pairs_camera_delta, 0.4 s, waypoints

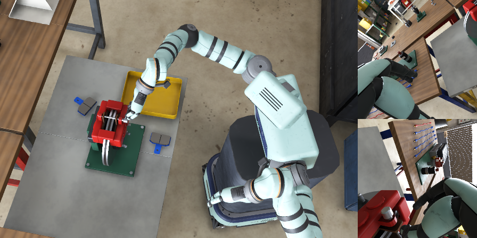R -180 -26 1412, -56 28 78, -17 88 -44, 18, tips 12 18 104, 13 61 105, 5 37 62. L 140 239 1163, -7 43 90, 99 -11 13, 81, tips 13 10 103, 18 -89 104, 3 -90 105. Base. Camera 1628, 7 -43 -90

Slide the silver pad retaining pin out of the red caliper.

R: position x=-15 y=+27 z=+41 rotation rx=-0.1 ry=-0.1 rz=+0.1 grip=-1 thumb thumb_x=+0 thumb_y=+2 thumb_z=+0 index index_x=+0 index_y=+0 index_z=+0 middle middle_x=+0 middle_y=+0 middle_z=+0 | L: position x=+0 y=+0 z=+0 | base forward=+0 left=+0 turn_left=+0.0
